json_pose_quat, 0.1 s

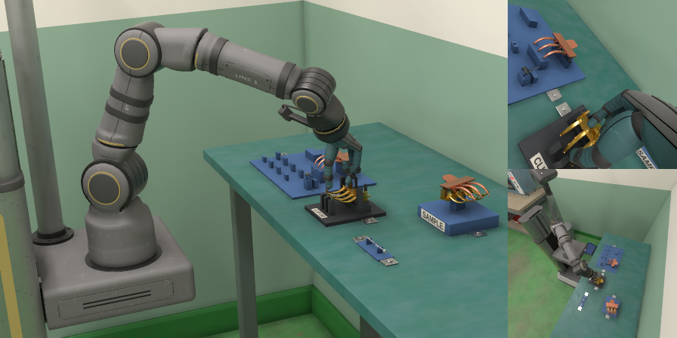R 450 -166 862, -13 8 -99, 95 31 -10, 22, tips 12 14 105, 12 61 105, 6 37 62. Base. Camera -162 -1524 1399, 29 90 -32, 94 -33 -5
{"arm": {"position": [0.450, -0.166, 0.862], "rotation": [0.076, -0.587, -0.806, 0.005], "gripper": 0.022, "thumb": [0.012, 0.014, 0.105], "index": [0.012, 0.061, 0.105], "middle": [0.006, 0.037, 0.062]}, "base": [0.000, 0.000, 0.000]}

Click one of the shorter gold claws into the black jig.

{"arm": {"position": [0.450, -0.166, 0.871], "rotation": [0.077, -0.586, -0.807, 0.006], "gripper": 0.024, "thumb": [0.013, 0.014, 0.105], "index": [0.012, 0.064, 0.105]}}
